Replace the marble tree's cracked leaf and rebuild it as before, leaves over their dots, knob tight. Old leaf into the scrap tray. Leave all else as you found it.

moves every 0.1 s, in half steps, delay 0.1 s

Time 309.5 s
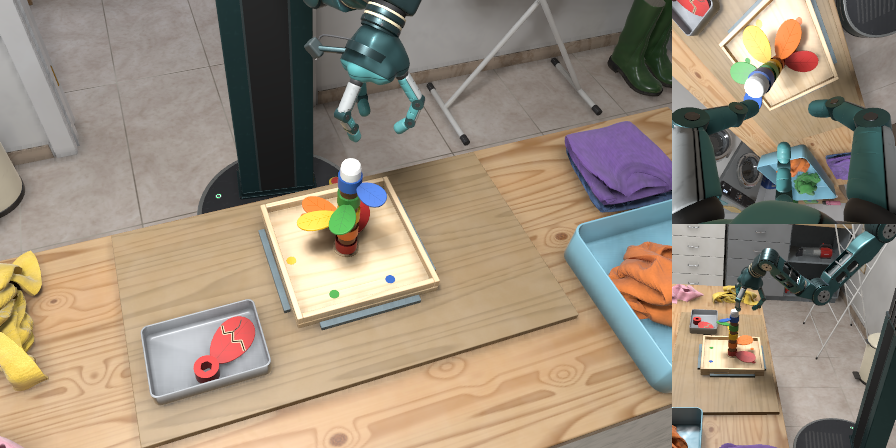C552 R516662433505598483567510573064t500459647i535520647m465520647e496642503

R540490553486468492500
R540490553486470492500
R538490553490472492500
R533490545494478496500
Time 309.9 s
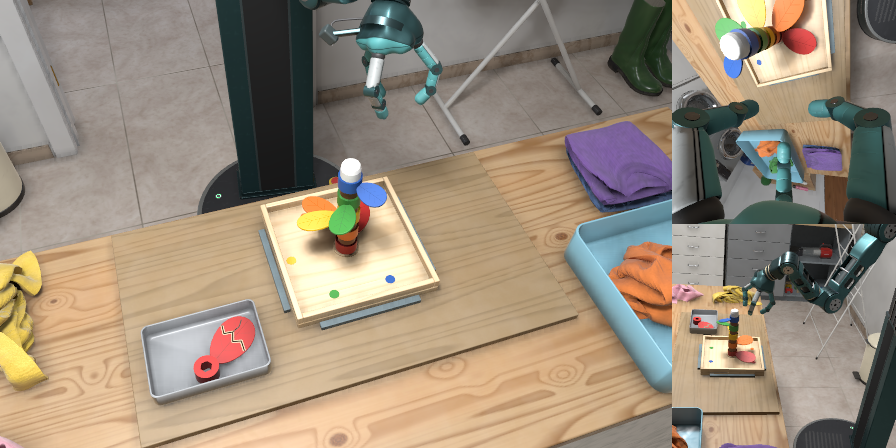C552 R525659444516595474549515586064t500459647i535520647m465520647e494650514

R527492533496486498500
R515496519498492498500
R506498506
hold
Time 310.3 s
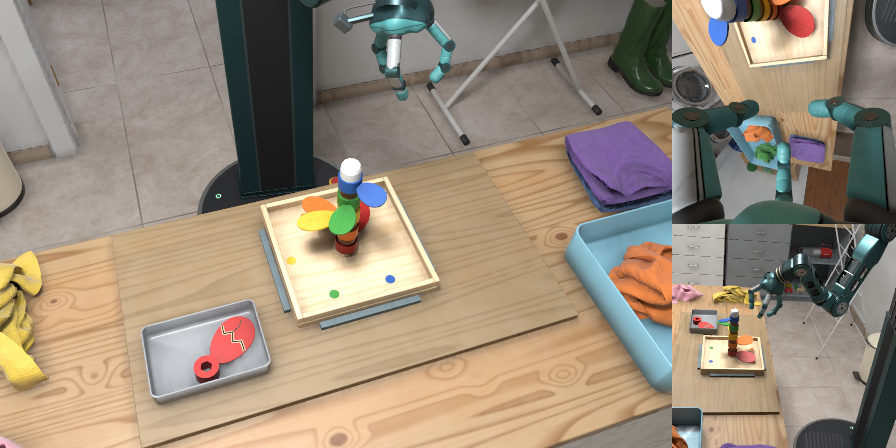C552 R531658451521594473538518591064t500459647i535520647m465520647e493652519

hold
hold
hold
hold
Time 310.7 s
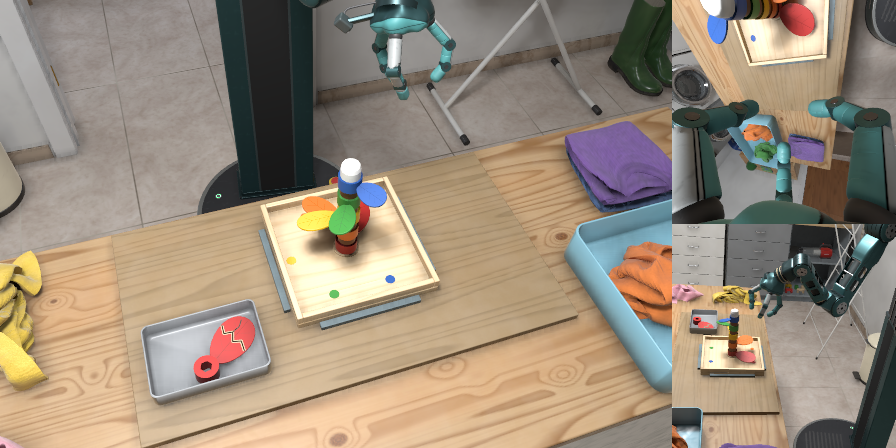C552 R531657451521594473538517591064t500459647i535520647m465520647e493652519

hold
hold
hold
hold
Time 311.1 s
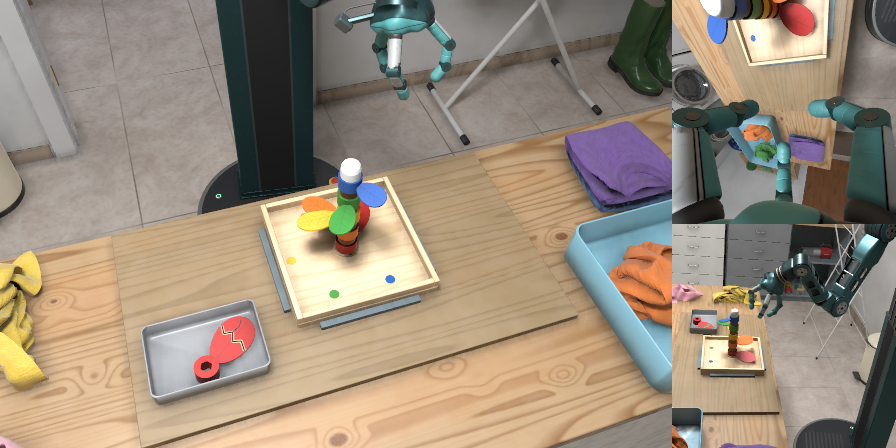C552 R531657451521594473538517591064t500459647i535520647m465520647e493652519

done
